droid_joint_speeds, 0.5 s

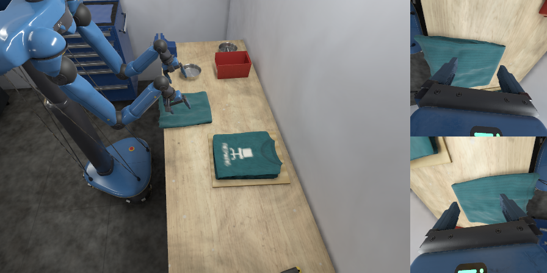R joints -8 14 120 3 -112 -79, 532 -144 1041, 36 9 -93, -93 5 -35, 92. L joints -12 15 118 2 -112 -77, 539 112 1041, 35 -11 -93, 94 1 35, 91. Torso joints 735. Base. Camera 510 -1022 1991, 11 57 -81, 99 -15 3

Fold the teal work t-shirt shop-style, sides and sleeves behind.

[-0.08, 0.02, -0.43, 0.00, 0.05, 0.06, 0.38, -0.08, 0.03, -0.44, 0.01, 0.05, 0.07, 0.37, 0.000, 0.000, 0.000, 0.000]
